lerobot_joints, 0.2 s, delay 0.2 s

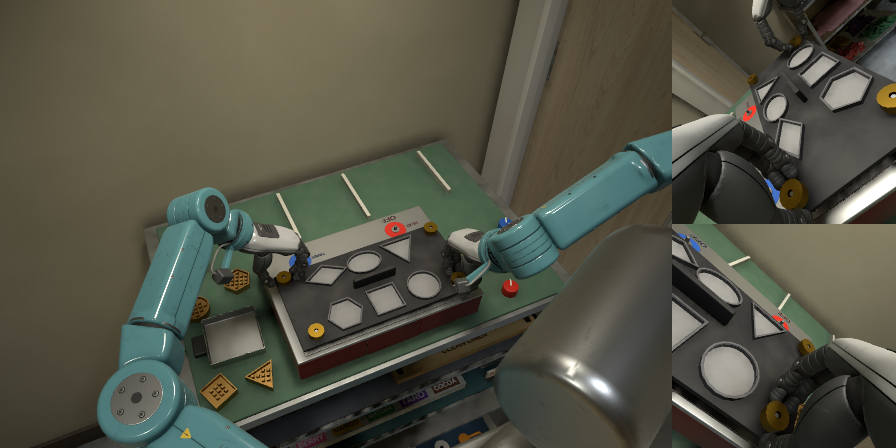R joints 131 27 -107 129 71 -83 109, 465 -77 933, 0 -1 -100, 100 -9 0, 26, tips 12 26 123, 25 67 125, 6 68 125. L joints 105 43 -84 74 119 -76 -57, 591 204 935, 1 0 -100, -8 100 0, 30, tips 15 -25 124, 24 -69 126, 7 -69 125. Torso joints 188. Base. Camera 14 309 1683, 64 -23 -73, -37 -93 -3
{"right_j1.pos": 131.0, "right_j2.pos": 26.6, "right_j3.pos": -106.8, "right_j4.pos": 128.9, "right_j5.pos": 70.6, "right_j6.pos": -82.5, "right_j7.pos": 109.1, "right_grip.pos": 27, "right_thumb_x.pos": 12.4, "right_thumb_y.pos": 26.5, "right_thumb_z.pos": 123.2, "right_index_x.pos": 24.7, "right_index_y.pos": 67.0, "right_index_z.pos": 124.5, "right_middle_x.pos": 5.7, "right_middle_y.pos": 68.5, "right_middle_z.pos": 125.4, "left_j1.pos": 105.4, "left_j2.pos": 43.2, "left_j3.pos": -83.5, "left_j4.pos": 74.2, "left_j5.pos": 119.1, "left_j6.pos": -76.0, "left_j7.pos": -56.5, "left_grip.pos": 31, "left_thumb_x.pos": 15.4, "left_thumb_y.pos": -24.7, "left_thumb_z.pos": 124.3, "left_index_x.pos": 23.8, "left_index_y.pos": -69.3, "left_index_z.pos": 125.9, "left_middle_x.pos": 6.5, "left_middle_y.pos": -69.2, "left_middle_z.pos": 125.5, "t1.pos": 187.9, "forward.pos": 0.0, "left.pos": 0.0, "turn_left.pos": 0.0}

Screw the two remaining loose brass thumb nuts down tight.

{"right_j1.pos": 130.8, "right_j2.pos": 26.1, "right_j3.pos": -106.7, "right_j4.pos": 128.5, "right_j5.pos": 70.3, "right_j6.pos": -82.6, "right_j7.pos": 109.9, "right_grip.pos": 19, "right_thumb_x.pos": 15.0, "right_thumb_y.pos": 33.5, "right_thumb_z.pos": 124.3, "right_index_x.pos": 23.6, "right_index_y.pos": 70.0, "right_index_z.pos": 125.4, "right_middle_x.pos": 6.8, "right_middle_y.pos": 63.2, "right_middle_z.pos": 125.4, "left_j1.pos": 105.5, "left_j2.pos": 43.2, "left_j3.pos": -83.5, "left_j4.pos": 74.1, "left_j5.pos": 119.1, "left_j6.pos": -76.0, "left_j7.pos": -56.5, "left_grip.pos": 31, "left_thumb_x.pos": 15.5, "left_thumb_y.pos": -25.2, "left_thumb_z.pos": 124.3, "left_index_x.pos": 23.7, "left_index_y.pos": -69.2, "left_index_z.pos": 125.9, "left_middle_x.pos": 6.6, "left_middle_y.pos": -69.4, "left_middle_z.pos": 125.6, "t1.pos": 187.8, "forward.pos": 0.0, "left.pos": 0.0, "turn_left.pos": 0.0}
